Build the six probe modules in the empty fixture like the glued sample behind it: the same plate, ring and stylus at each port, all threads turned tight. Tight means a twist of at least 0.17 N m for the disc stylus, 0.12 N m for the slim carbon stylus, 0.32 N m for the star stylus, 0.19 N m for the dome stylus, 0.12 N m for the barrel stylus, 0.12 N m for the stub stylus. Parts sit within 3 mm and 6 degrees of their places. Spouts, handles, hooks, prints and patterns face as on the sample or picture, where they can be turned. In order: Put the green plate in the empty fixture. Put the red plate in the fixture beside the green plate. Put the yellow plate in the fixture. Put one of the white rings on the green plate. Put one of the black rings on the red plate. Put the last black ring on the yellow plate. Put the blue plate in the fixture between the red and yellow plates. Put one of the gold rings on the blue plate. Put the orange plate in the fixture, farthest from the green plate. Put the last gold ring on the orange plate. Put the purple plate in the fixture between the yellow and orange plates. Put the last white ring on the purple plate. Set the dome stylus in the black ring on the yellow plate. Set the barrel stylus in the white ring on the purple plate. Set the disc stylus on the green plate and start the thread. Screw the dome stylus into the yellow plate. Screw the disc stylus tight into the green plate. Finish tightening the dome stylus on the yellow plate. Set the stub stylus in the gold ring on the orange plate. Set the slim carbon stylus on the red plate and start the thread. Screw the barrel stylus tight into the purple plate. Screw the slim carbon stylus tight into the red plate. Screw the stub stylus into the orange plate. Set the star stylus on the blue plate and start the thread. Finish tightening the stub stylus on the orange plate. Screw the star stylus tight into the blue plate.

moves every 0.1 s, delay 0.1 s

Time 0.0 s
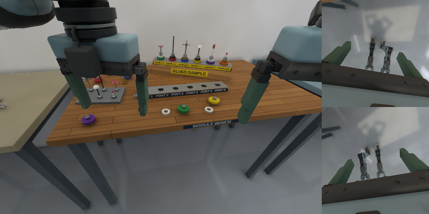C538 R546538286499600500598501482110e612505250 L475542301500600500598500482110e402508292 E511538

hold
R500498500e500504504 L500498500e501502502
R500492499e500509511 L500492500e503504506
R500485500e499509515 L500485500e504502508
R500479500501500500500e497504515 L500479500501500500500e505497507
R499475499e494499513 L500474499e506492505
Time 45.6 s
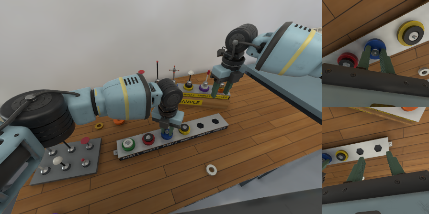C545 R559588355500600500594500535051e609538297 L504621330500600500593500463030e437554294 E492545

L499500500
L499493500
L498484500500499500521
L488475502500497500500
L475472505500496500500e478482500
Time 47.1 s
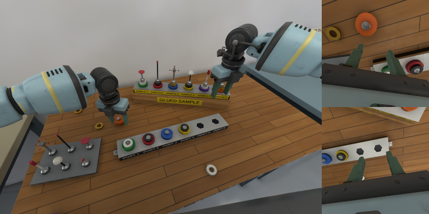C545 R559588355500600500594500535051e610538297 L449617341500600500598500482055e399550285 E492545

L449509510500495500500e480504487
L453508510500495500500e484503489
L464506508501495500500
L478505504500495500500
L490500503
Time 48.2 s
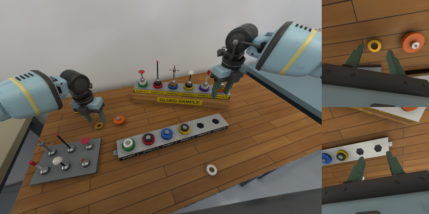C545 R559588355500600500594500535051e610538297 L423621346500600500600500493055e389552279 E492545

L499517499
L499519499
L499516499
L500510500
L500505500
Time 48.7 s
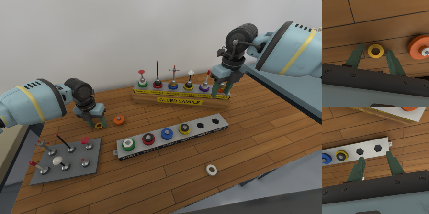C545 R559588355500600500594500535051e610538297 L423630345500600499600500493055e389556278 E492545

hold
L500500500
L500500500500500500460
L500500500500500500460
L500500500500500500460
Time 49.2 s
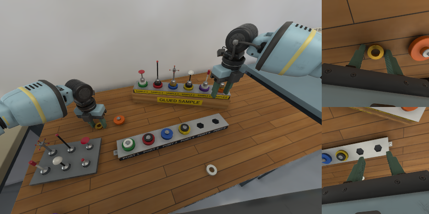C545 R559588355500600500594500535051e610538297 L423631345500600500600500493039e390557279 E492545

L500500500500499500490
L500495500500500500490
L500488500500500500490
L507478499
L520471496e502483503
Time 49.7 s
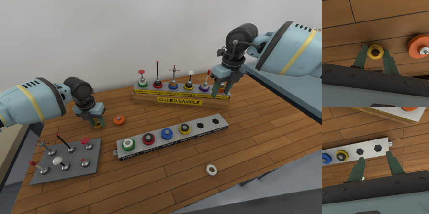C545 R559588355500600500594500535051e610538297 L423627345500600500600500494035e389556278 E492545

L534472493e508483507
L546481491e514490510
L552490489e520495513
L554492489
L555491489
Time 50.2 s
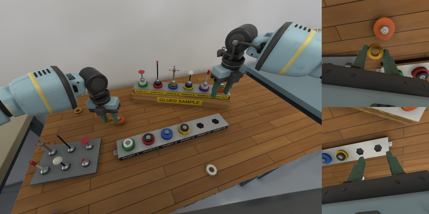C545 R559588355500600500594500535051e609538297 L445617341500600500600500494035e395550283 E492545

L554493489
L553492490
L554492489e535495514
L554492489e537494513
L554492489e539496511
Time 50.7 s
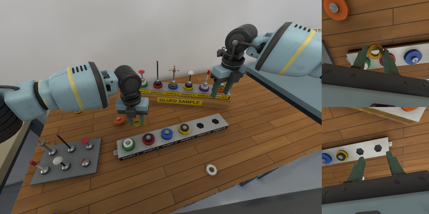C545 R559588355500600500594500535051e610538297 L475612335500600500600500494035e411548290 E492545

L552493490e541497509
L550492490500501500500
L542494492
L529496494
L516498497
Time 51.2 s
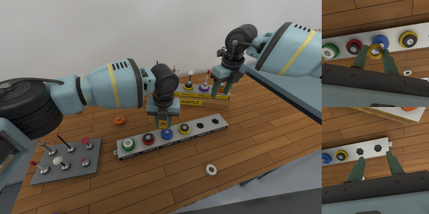C545 R559588355500600500594500535051e609538297 L501609330500600500600500493035e432547294 E492545

hold
hold
hold
hold
L500506500
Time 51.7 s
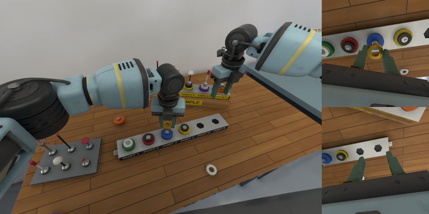C545 R559588355500600500594500535051e609538297 L504608330500600500600500493035e436547295 E492545

L500512500
L501518500
L501521500
L500518500
L499512500
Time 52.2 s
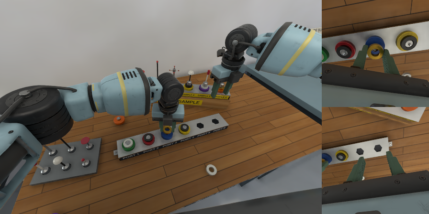C545 R559588355500600500594500535051e609538297 L504617330500600500600500493035e437551294 E492545

L500508500
L500508500500499500516
L500505500
hold
hold
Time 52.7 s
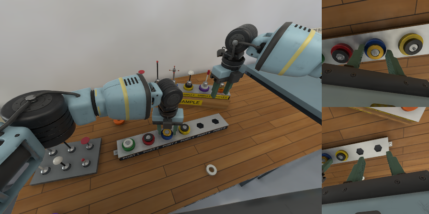C545 R559588355500600500594500535051e609538297 L504621330500600500600500494051e437554294 E492545

L500499500
L500494500e500493501
L500486500
L500476499
L500466497
L501459492
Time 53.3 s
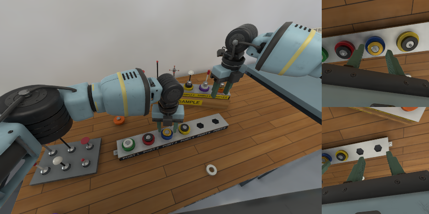C545 R559588355500600500594500535051e609538297 L504614330500600500600500494051e436550294 E492545

L502457489e497475500
L502459487e497474499
L501464487
L501475491
L501485494
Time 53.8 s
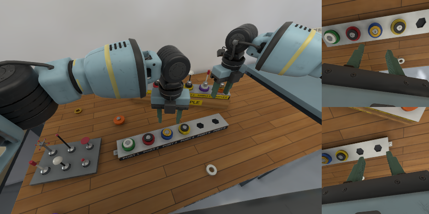C545 R559588355500600500594500535051e609538297 L505592324500600500600500494051e434538294 E492545

L501493497499501501500
hold
L500500500500500500500
hold
hold
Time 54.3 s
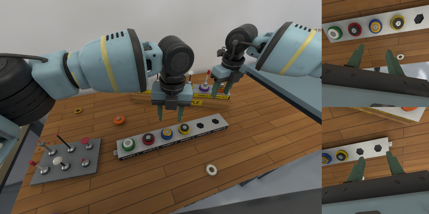C545 R559588355500600500594500535051e609538297 L505588322499600500600501494051e434536294 E492545

B500500499
B501496491
B504490475
B506483459
B507478446
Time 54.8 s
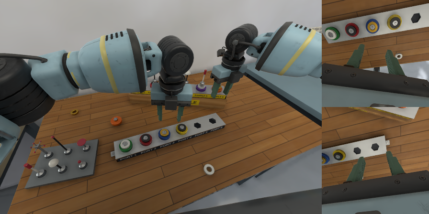C545 R559588355500600500594499535051e611538297 L506588322500600500600500494051e435536294 E492545

B508474437
B509473434
B509474437
B507478445
B506483456
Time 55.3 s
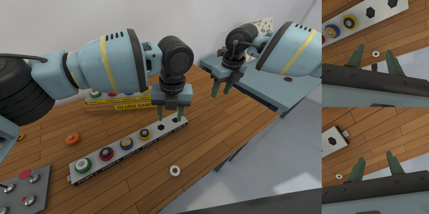C545 R559588355500600500594500535051e609538297 L505588322499600500600501494051e434536294 E492545

B504489471
hold
hold
hold
hold
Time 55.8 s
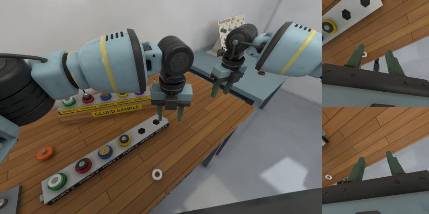C545 R558588355500600500594500535051e609538297 L505588322499600500600501494051e434536294 E492545

hold
hold
hold
hold
E503500
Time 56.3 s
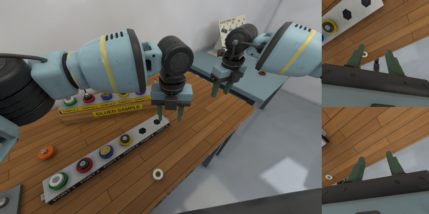C545 R559588355500600500594500535051e609538297 L505588322500600500600500494051e434536294 E492545

E519500
E549500
E580500
E600500
E600500
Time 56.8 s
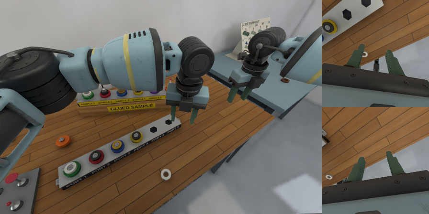C545 R579588343500600500598500519051e619538277 L521588320500600500597500477051e446536304 E502545

E578500
E546500
hold
hold
hold
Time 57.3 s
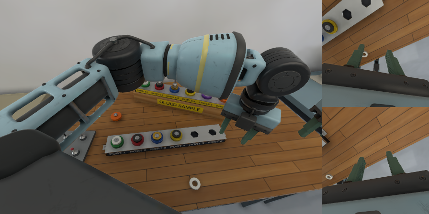C545 R616588305500600500598500481051e629538229 L553588305500600500582500442051e478536318 E524545

hold
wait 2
L493502504500499500491
L484504508500498500500
L472507514500498500500
L462510520500498500500
